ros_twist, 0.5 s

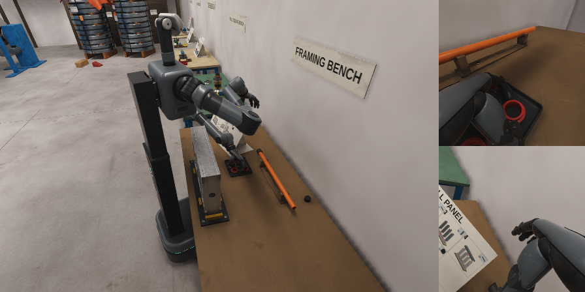R 481 -72 356, 2 -1 -100, 96 27 1, 96, tips 16 -18 119, 30 111 121, 6 112 122, -18 111 118. L 318 -203 11, -47 -35 -81, -69 72 9, 23, tips 17 -19 108, 26 -73 109, 6 -44 71, -13 -40 63. Base. Camera -252 -1154 984, 36 74 -57, 89 -46 -3

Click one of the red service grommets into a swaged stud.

right_twist: {linear: {x: 0.000, y: 0.000, z: 0.000}, angular: {x: 0.00, y: 0.00, z: 0.00}}
right_gripper: {position: 0.096}
right_thumb: {thumb_x: 0.000, thumb_y: 0.000, thumb_z: 0.000}
right_index: {index_x: 0.000, index_y: 0.000, index_z: 0.000}
right_middle: {middle_x: 0.000, middle_y: 0.000, middle_z: 0.000}
right_ring: {ring_x: 0.000, ring_y: 0.000, ring_z: 0.000}
left_twist: {linear: {x: 0.000, y: 0.000, z: 0.014}, angular: {x: 0.00, y: 0.00, z: 0.00}}
left_gripper: {position: 0.008}
left_thumb: {thumb_x: 0.000, thumb_y: 0.004, thumb_z: 0.000}
left_index: {index_x: 0.000, index_y: -0.004, index_z: 0.000}
left_middle: {middle_x: 0.000, middle_y: 0.000, middle_z: -0.005}
left_ring: {ring_x: 0.000, ring_y: -0.002, ring_z: -0.003}
cmd_vel: {linear: {x: 0.000, y: 0.000}, angular: {z: 0.000}}
